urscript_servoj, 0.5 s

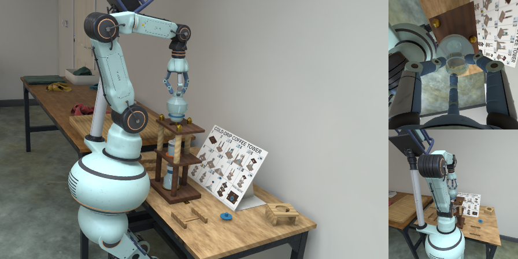R joints -6 -36 124 -1 80 53, 191 15 484, 4 0 -100, 68 -74 3, 40, tips 0 -23 145, 29 16 147, -23 14 146. Torso joints 248. Base. Camera -637 -1434 839, 52 80 -30, 85 -52 9
servoj([-0.0996, -0.6235, 2.1661, -0.0213, 1.4022, 0.9293])
rq_move(184)
set_thumb([0.000, -0.023, 0.145])
set_index([0.029, 0.016, 0.147])
set_middle([-0.023, 0.014, 0.146])
set_torso([0.248])
set_base([0.000, 0.000, 0.0000])

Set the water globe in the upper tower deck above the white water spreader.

servoj([-0.0949, -0.6165, 2.2573, -0.0196, 1.3036, 0.9262])
rq_move(211)
set_thumb([0.002, -0.008, 0.138])
set_index([-0.012, -0.001, 0.122])
set_middle([0.009, 0.005, 0.129])
